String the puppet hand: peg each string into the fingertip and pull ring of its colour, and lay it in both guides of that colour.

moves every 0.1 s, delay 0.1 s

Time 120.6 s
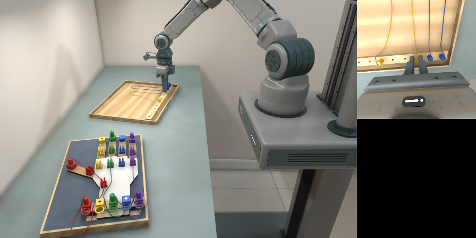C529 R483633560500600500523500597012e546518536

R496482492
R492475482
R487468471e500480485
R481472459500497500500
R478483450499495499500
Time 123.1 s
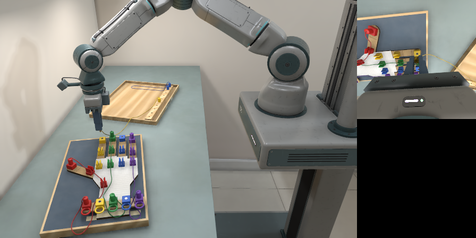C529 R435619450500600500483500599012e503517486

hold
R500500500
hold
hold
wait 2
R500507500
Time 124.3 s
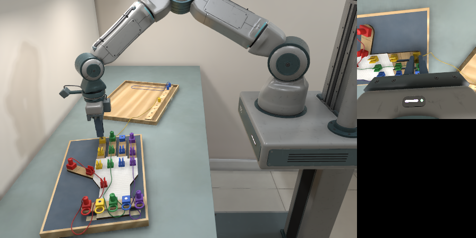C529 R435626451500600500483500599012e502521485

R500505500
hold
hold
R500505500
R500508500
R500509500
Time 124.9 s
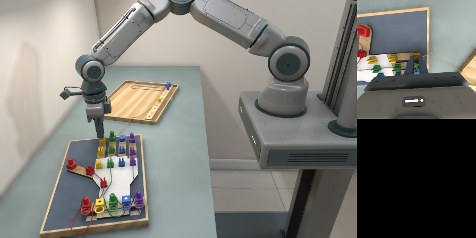C529 R435627451500600500483500599012e501521485

R500510500
R500510500
hold
R500503500
R500501500
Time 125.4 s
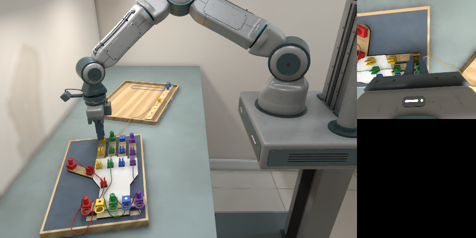C529 R435628451500600500483500599012e501522485

hold
hold
R500501500500500500512
hold
hold
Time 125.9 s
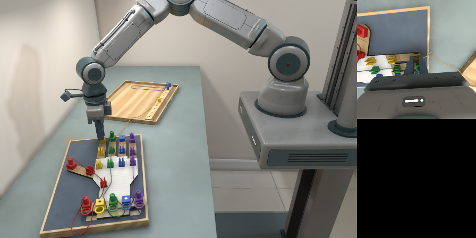C529 R435629451500600500483500599023e501522485

hold
R500494500
R500485500
R501480502
R504482506e507491507
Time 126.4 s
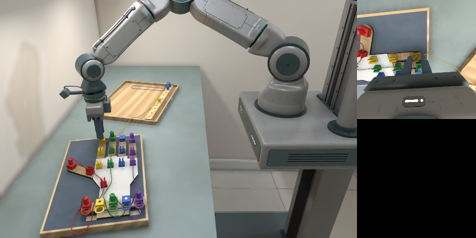C529 R435625451499600500483500599024e502520485

R509484517500501499500
R516482531500503499500
R523485543500505500500
R527494550500506500500
R528501555500507500500e527486530
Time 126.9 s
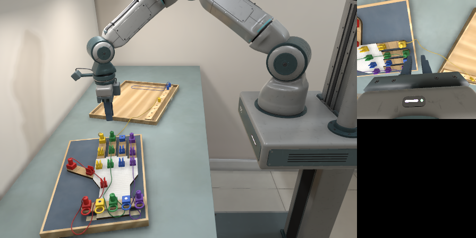C529 R442616466500600500488500599024e510512493

R529503556500508500500e527489530
R529502556500509500500e528490527
R529502555500508499500
R529502555500508499500
R529503556500508500500
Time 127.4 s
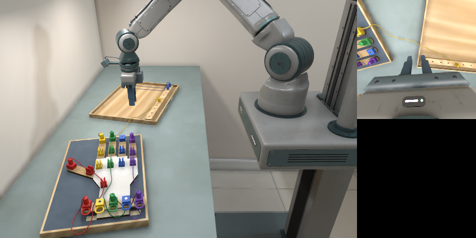C529 R457617496500600500503500600024e525505508

R529502556500508500500
R530502555500508499500e527499523
R528504553500508500500e525501522
R526506551500508500500e522503519
R521511540500506500500e514507516
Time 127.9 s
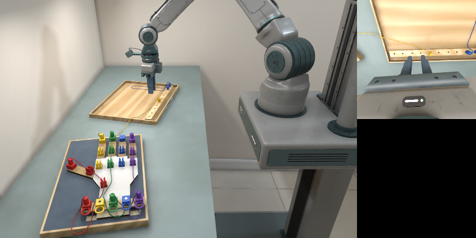C529 R473619526500600499518501598024e539503520

R513520524e504511513
R505522510501501500500e496512509
R501518503
R501511500
R500505500
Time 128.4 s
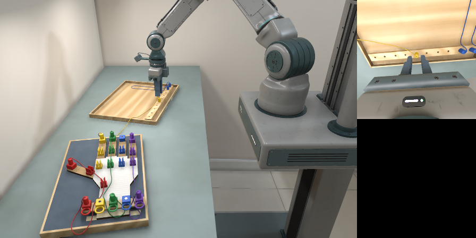C529 R477628535500600500523500597024e541508526

R499502500
hold
hold
hold
R500506500
R499512500
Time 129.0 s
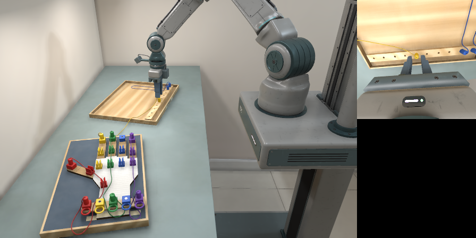C529 R477629535500600500523500597024e540509527

R499514500
R499512500
R500507500
R500503500
hold
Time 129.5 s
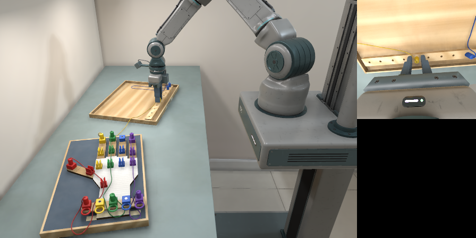C529 R477635535500600500523500597024e538512527

R500500500
R500500500500500500477
hold
hold
hold
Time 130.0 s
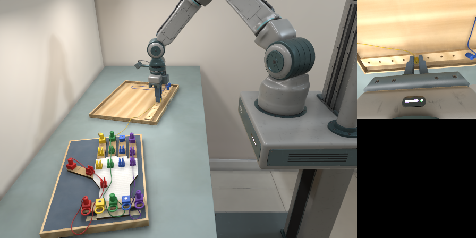C529 R477635535500600500523500597012e538513528

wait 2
R500492500
R500484500
R498481496
R496481491
R492471484
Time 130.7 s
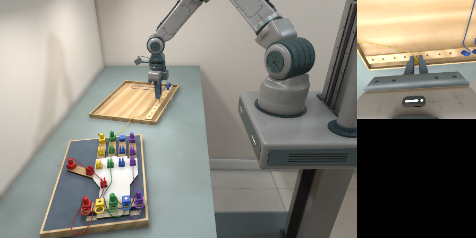C529 R477630534499600500523500597012e539509526

R488458477e505479483
R484450470500498499500e506477480
R483449467500496499500
R481449466499495500500
R481448466499494501500
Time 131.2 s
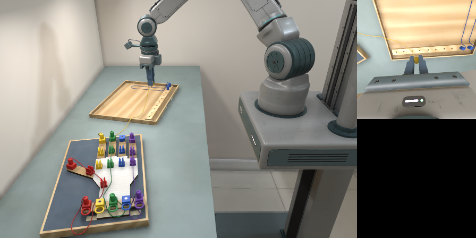C529 R470608522500600501520499598012e542498516

R480448466500494505500
R480449465500494508500e512479479
R481449465500494510500e515480480
R480449467501495512500e516481479
R479449466501495512500
